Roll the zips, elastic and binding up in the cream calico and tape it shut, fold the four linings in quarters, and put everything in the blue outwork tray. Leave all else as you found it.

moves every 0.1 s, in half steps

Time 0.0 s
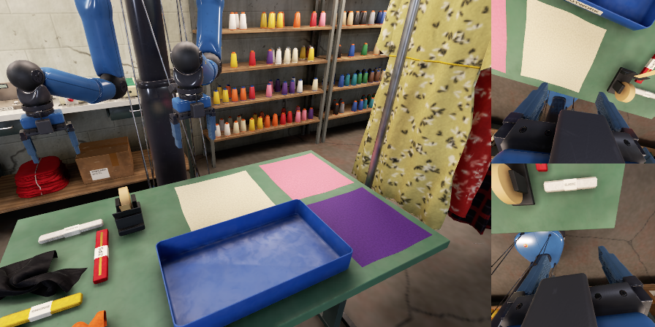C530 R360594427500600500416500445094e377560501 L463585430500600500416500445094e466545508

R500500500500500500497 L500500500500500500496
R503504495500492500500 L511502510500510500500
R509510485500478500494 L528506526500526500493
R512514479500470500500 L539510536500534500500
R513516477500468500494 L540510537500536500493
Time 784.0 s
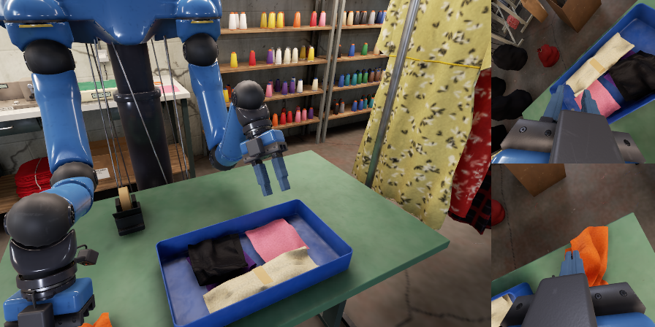C530 R432617297507590457401500484002e394591390 L517590374527577442421552532036e481608452

R499464502e499464502 L499462502e499464502
R499454502e500458500 L499454502e501458498
R500448500e501456498 L500448500e504454495
R500450500e501456498 L500450500e503456497
R500454500e500458500 L500454500e501458498
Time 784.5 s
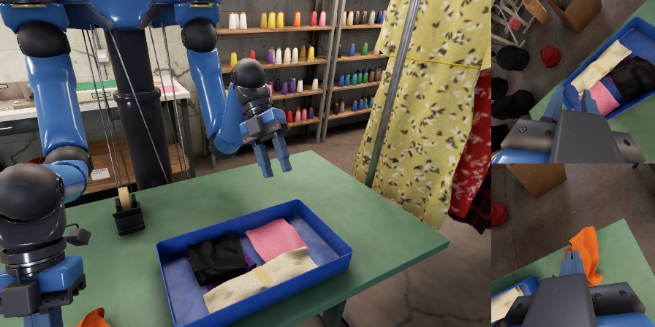C530 R432604297507590457401500484002e394580389 L517577374527577442421552532036e482596451

R500458500e500460500 L500458500e500460500
R500460500e499462502 L500462500e499462502
R499460502e499462502 L499462502e499462502
R499462502e499462502 L499462502e499462502
R500460500e500460500 L500458500e500460500
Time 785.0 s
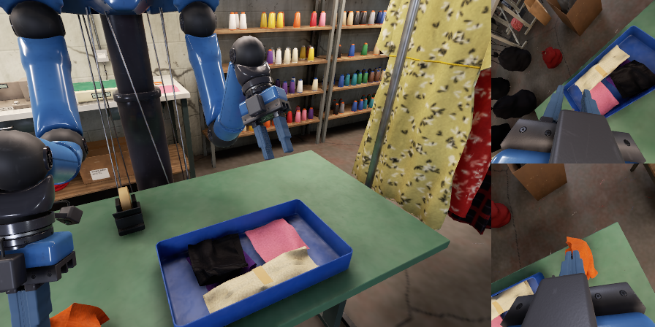C530 R432593297507590457401500484002e394569389 L517566374527577442421552532036e482585451

R500460500e500460500 L500460500e499460502
R500458500e500460500 L500458500e499460502
R500462500e499462502 L500462500e499462502
R500460500e500462500 L500460500e500462500
R498460501e499462502 L499460502e499462502
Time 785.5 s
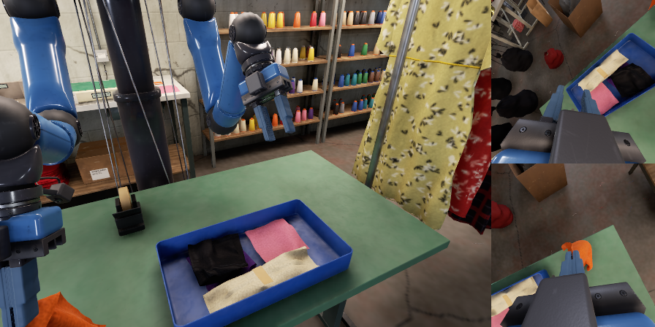C530 R432582297506590457401500484002e395558389 L518555374527577442421552532036e482574451

R498460501e499460502 L499460502e499460502
R500460500e499460502 L500460500e499460502
R500458500e500460500 L500458500e500460500
R500458500e500460500 L500460500e499460502
R500458500e500460500 L500458500e499460502
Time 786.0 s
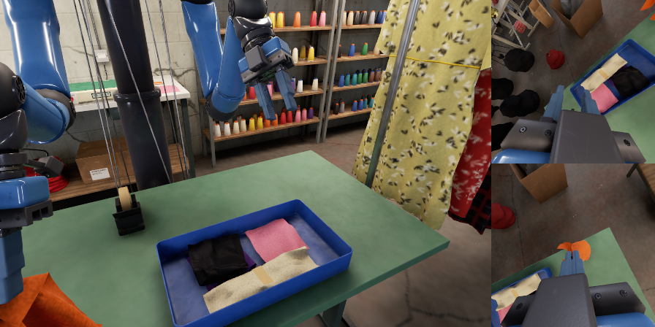C530 R432571297507590457401500484002e394546389 L518544374527577442421552532036e482563451

R500460500e500460500 L499458502e499460502
R500458500e500460500 L499458502e500460500
R499460502e499462502 L500462500e499462502
R499468502e499464504 L500468500e498464508
R500478500e499470504 L500478500e495472509
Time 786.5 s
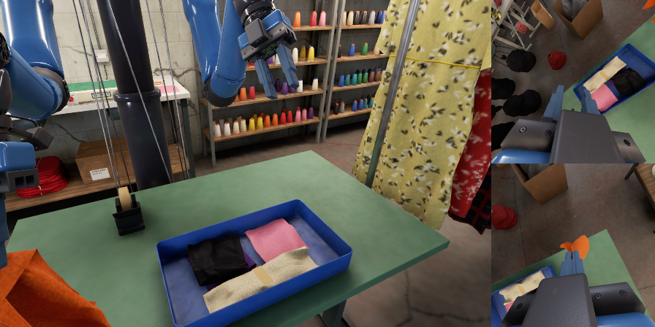C530 R432560297506590457401500484002e394535389 L518533374527577442421552532036e481552452

R500488500e499484502 L500488500e498486506
hold
hold
hold
hold
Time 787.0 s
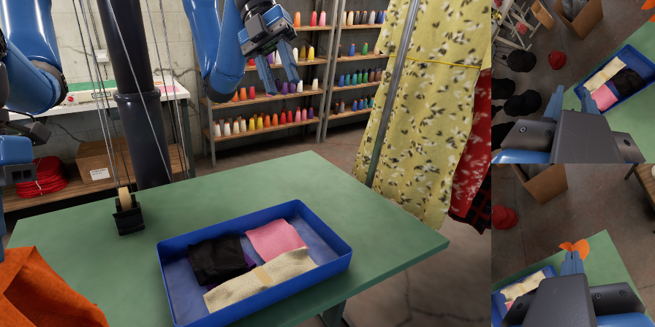C530 R432559297506590457401500484002e394533390 L518532374527577442421552532036e481550453

hold
hold
hold
hold
hold
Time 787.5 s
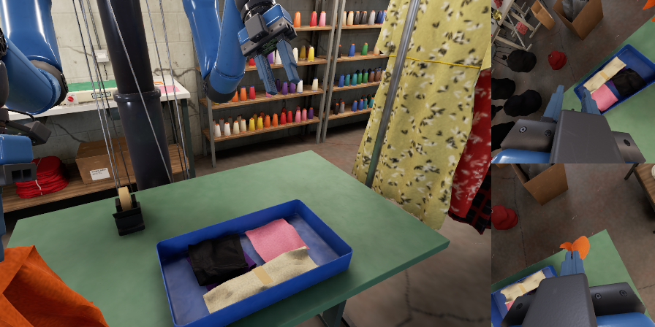C530 R432559297506590457401500484002e394533390 L518532374527577442421552532036e481550453

hold
hold
hold
hold
hold
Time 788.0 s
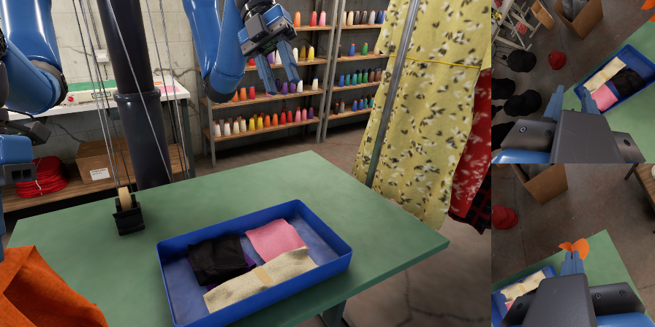C530 R432559297506590457401500484002e394533390 L518532374527577442421552532036e481550453

hold
hold
hold
hold
hold
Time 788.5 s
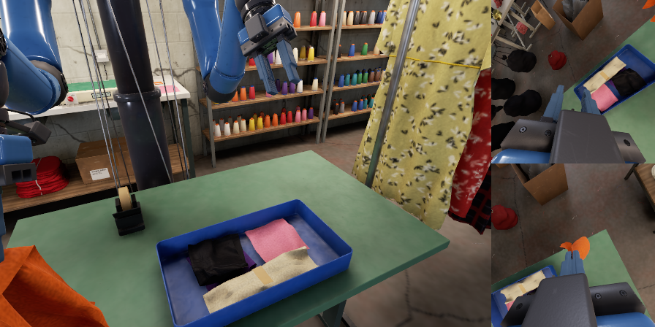C530 R432559297506590457401500484002e394533390 L518532374527577442421552532036e481550452

hold
hold
hold
hold
hold
hold
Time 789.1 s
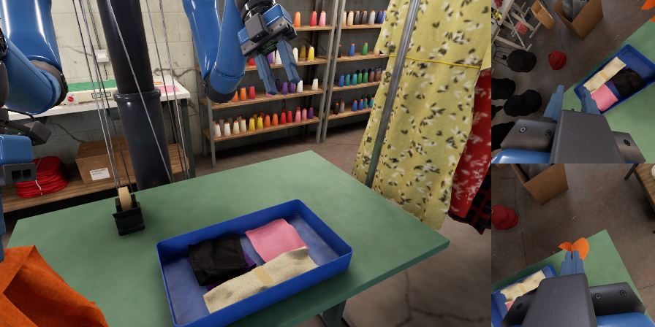C530 R432559297506590457401500484002e394533390 L518532374527577442421552532036e481550452

hold
hold
hold
hold
hold
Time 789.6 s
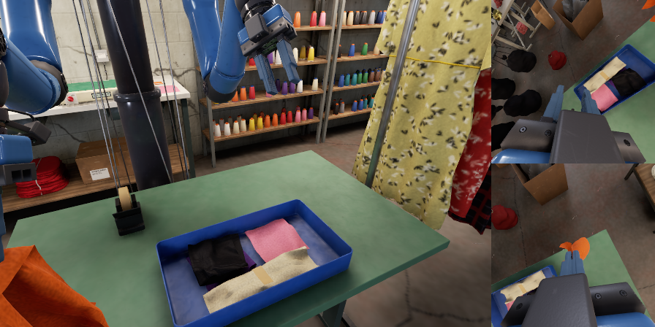C530 R432559297506590457401500484002e394533390 L518532374527577442421552532036e481550452

hold
R501498504
R502486520498498499500
R504472537496496499500
R503466545496494499500
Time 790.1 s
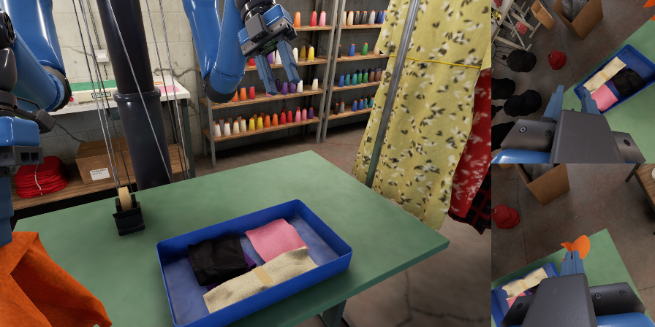C530 R433555302508589455402500482002e394536392 L518532374527577442421552532036e481550452

R505468547496494499500
R505470547498494499500
R505472545498494499500
R506474543496494499500
R506476543496494499500
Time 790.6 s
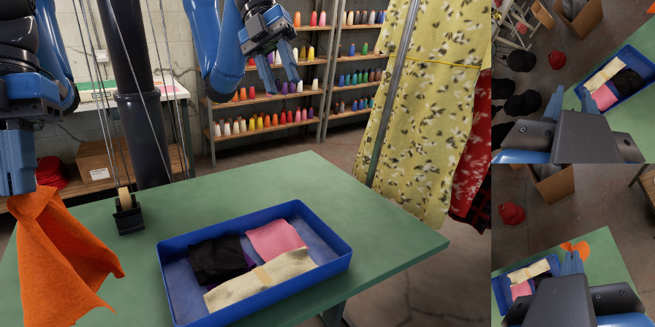C530 R434547315512587452403500477002e394541399 L518532374527577442421552532036e481550452

R505480545498494499500
R505484547498494499500
R505488547496494499500
R505490547496494499500
R505494547496492499500
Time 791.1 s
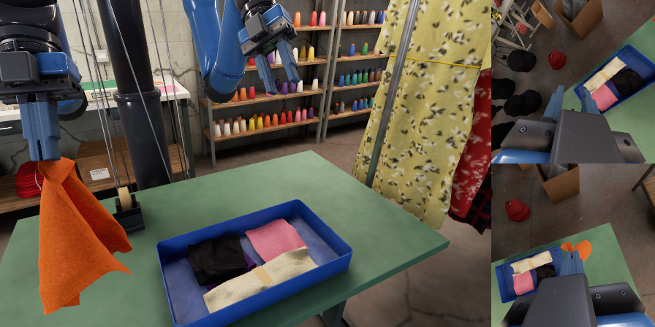C530 R436543328516585450404500471002e393546406 L518532374527577442421552532036e481550452

R507496548496492499500
R507498546498492499500
R507498548498492499500
R507498548496492499500
R507498548496492499500
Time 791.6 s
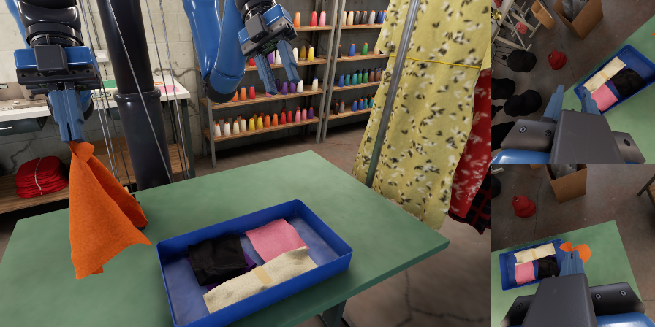C530 R437543341520583449407500464002e391551414 L518532374527577442421552532036e481550452

R506498550496492499500
R506498550496492499500
R506498550498492499500
R508498550499492498500
R508500550497492497500
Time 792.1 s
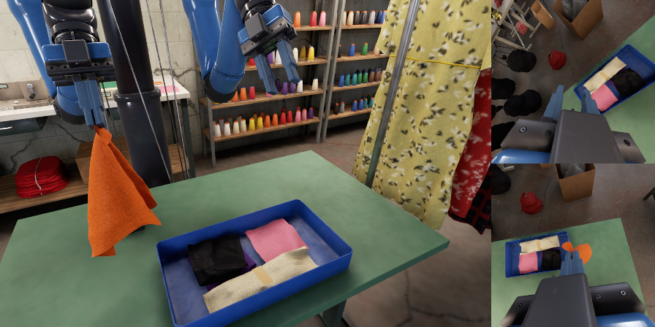C530 R439542355526581448410501457002e389555422 L518532374527577442421552532036e481550452

R506500550496492499500
R506498550496492499500
R507498546496494499500
R504500528498496499500
R502500509
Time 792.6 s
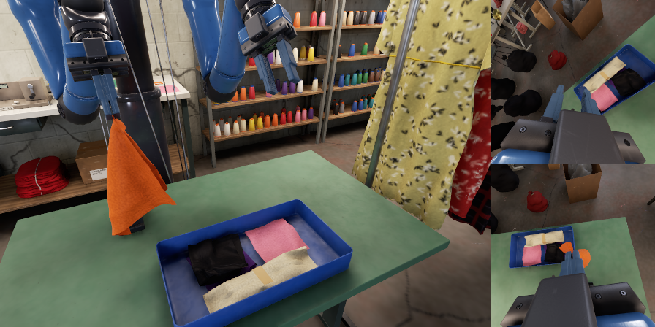C530 R441542366529579447412500452002e386558430 L518532374527577442421552532036e481550452

R500500500
hold
hold
hold
hold
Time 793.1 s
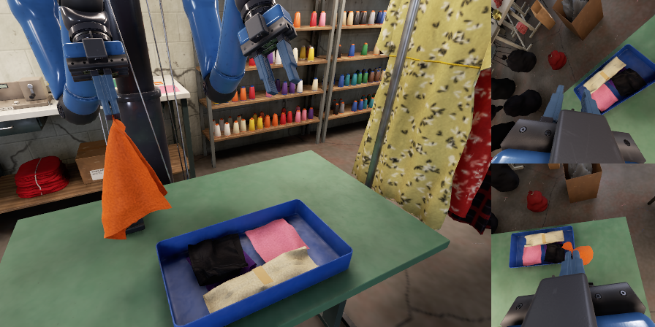C530 R441542366529580447412500452002e386557430 L518532374527577442421552532036e481550452

hold
hold
B499503500
B495510500
B491519500
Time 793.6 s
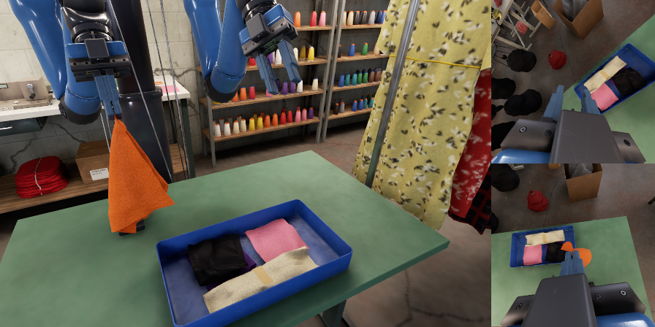C530 R442543367529580447412500452002e387557431 L519532375527577442421552533036e482550454

B488527500
B486534500
B483539500
B482541500
B481542500
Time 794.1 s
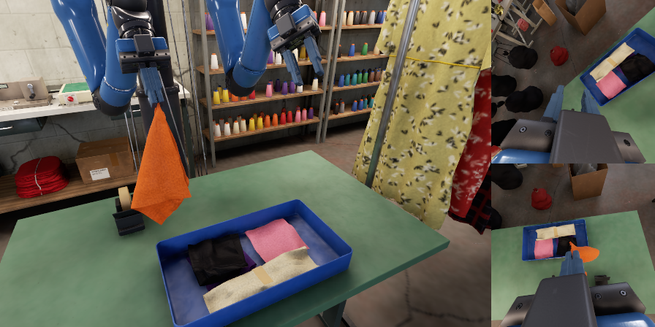C530 R458542385529580447412500452002e401557447 L535532393527577442421552532036e496550469

B482541500
B483539500
B485534501
L498500499 B488528501
B491521500
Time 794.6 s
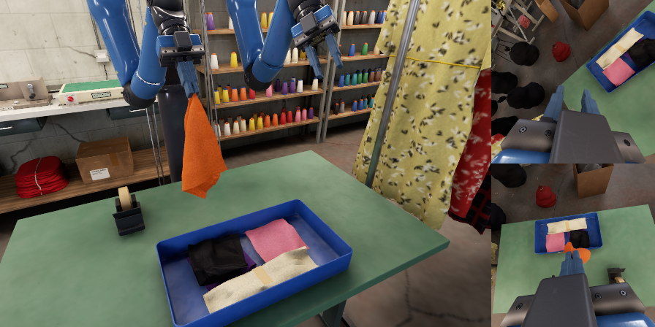C530 R472542401529580447412500452002e415557463 L549532409527577442421552532036e511550486

B494514500
hold
hold
hold
hold
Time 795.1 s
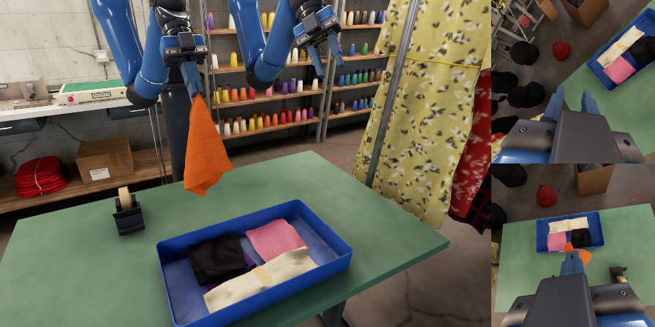C530 R472542401529580447412500452002e418557466 L549532410527577442421552532036e513550489

hold
hold
B500500500
hold
hold
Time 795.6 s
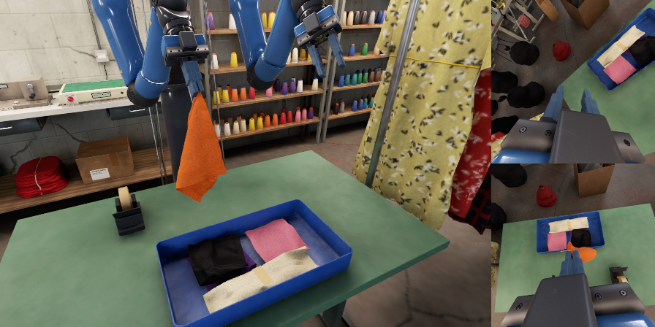C530 R473542402529580447412500452002e418557466 L550532411527577442421552532036e513550489

hold
hold
hold
hold
hold
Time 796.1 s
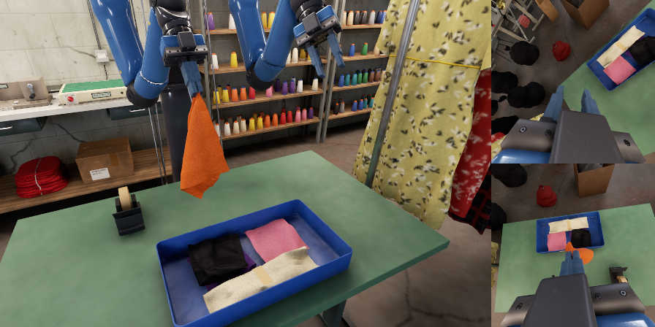C530 R473542402529580447412500452002e418557466 L550532410527577442421552532036e513550489

hold
hold
hold
hold
hold
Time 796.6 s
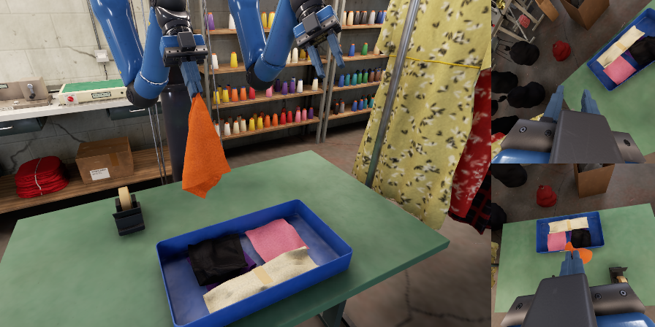C530 R473542402529580447412500452002e418557466 L549532410527577442421552532036e513550489

hold
hold
hold
hold
hold
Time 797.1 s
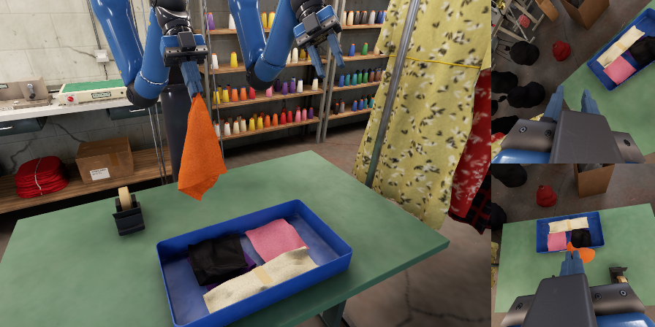C530 R473542402529580447412500452002e418557466 L550532410527577442421552532036e513550489

hold
hold
hold
hold
hold
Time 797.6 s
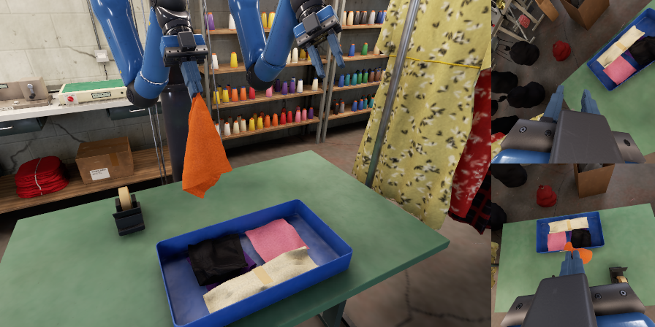C530 R473542402529580447412500452002e418557466 L550532410527577442421552532036e513550489

hold
hold
hold
hold
hold
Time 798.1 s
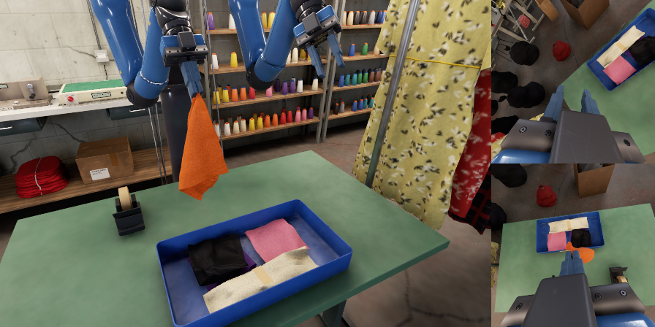C530 R473542402529580447412500452002e418557466 L550532410527577442421552532036e513550489

hold
hold
hold
hold
hold
